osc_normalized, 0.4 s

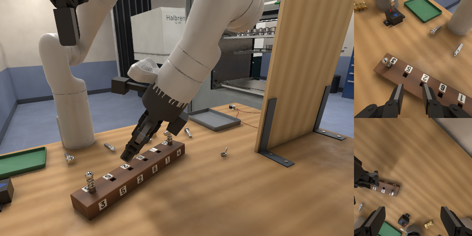R 376 3 313, 0 0 -100, 0 -100 0, 85. L 357 182 105, -58 -6 -81, -19 98 7, 32. Camera 574 -149 303, -33 88 -34, 94 34 -3

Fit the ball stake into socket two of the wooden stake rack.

[0.000, 0.000, 0.000, 0.000, 0.000, 0.000, -1.00, -0.055, -0.413, -0.044, -0.077, 0.150, -0.613, 0.25]
